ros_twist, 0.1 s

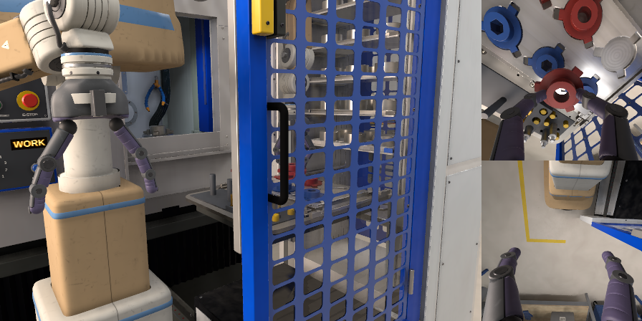R 340 -65 183, 0 0 -100, 0 100 0, 126, tips 0 -74 146, 0 74 147. L 67 560 106, 0 0 -100, 75 66 0, 41, tips 0 29 145, 0 -29 146. Base. Camera 833 -186 304, -80 58 -17, 59 81 -2

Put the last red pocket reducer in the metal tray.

right_twist: {linear: {x: 0.000, y: 0.000, z: 0.000}, angular: {x: 0.00, y: 0.00, z: 0.00}}
right_gripper: {position: 0.126}
right_thumb: {thumb_x: 0.000, thumb_y: 0.000, thumb_z: 0.000}
right_index: {index_x: 0.000, index_y: 0.000, index_z: 0.000}
left_twist: {linear: {x: 0.116, y: 0.200, z: -0.044}, angular: {x: 0.00, y: 0.00, z: 0.00}}
left_gripper: {position: 0.026}
left_thumb: {thumb_x: 0.000, thumb_y: 0.000, thumb_z: 0.000}
left_index: {index_x: 0.000, index_y: 0.000, index_z: 0.000}
cmd_vel: {linear: {x: 0.000, y: 0.000}, angular: {z: 0.00}}
